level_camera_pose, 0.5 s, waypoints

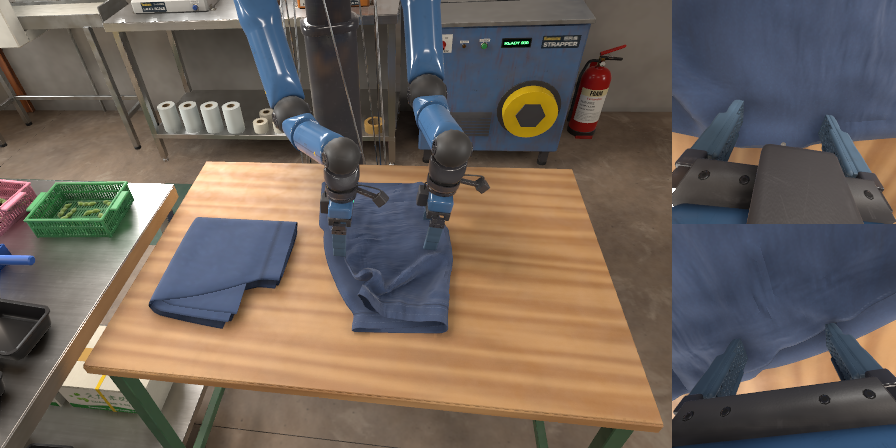R -48 760 804, -7 100 1, -11 0 -99, 90. L 156 759 806, -14 99 2, 12 0 99, 90. Base. Camera 786, -5 67 74, 100 8 0
R488690451493600501489500401090 L539690452486599502512500599090 B500500500

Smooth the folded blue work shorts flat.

R488691452493600501489500401090
